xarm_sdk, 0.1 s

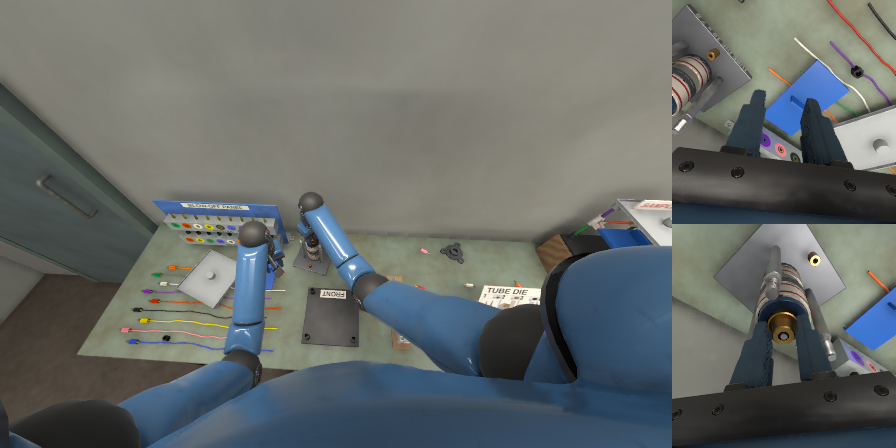R 588 -10 156, 8 6 -99, -54 84 1, 26. L 481 134 189, 9 -1 -100, -28 96 -4, 36. Base. Camera 102 -14 902, 58 -11 -81, -19 -98 0
right.set_servo_cartesian([588.5, -9.9, 156.4, 179.7, 5.8, -147.4])
right.set_gripper_position(236)
left.set_servo_cartesian([481.1, 134.1, 189.0, -177.7, 4.7, -163.5])
left.set_gripper_position(328)
base.move(0.0, 0.0, 0.0)

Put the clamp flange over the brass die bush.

right.set_servo_cartesian([588.5, -10.8, 179.0, 179.7, 5.8, -147.9])
right.set_gripper_position(507)
base.move(-0.1, 0.0, 0.0)
